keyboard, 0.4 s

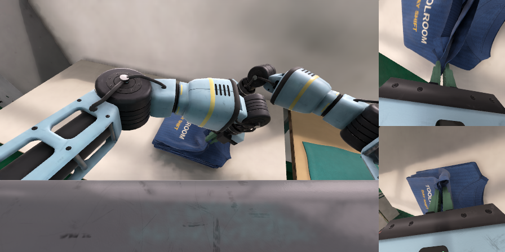R 154 469 486, -44 87 21, 82 49 -30, 6. L 78 465 298, -44 89 15, 83 46 -30, 7. Base. Head 0 52. Camera 1432, 0 79 62, 100 0 0

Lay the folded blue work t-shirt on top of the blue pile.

R> d7 f11 s2 i1 j1 x1 L> d7 f12 s2 i2 e1 l3 x2
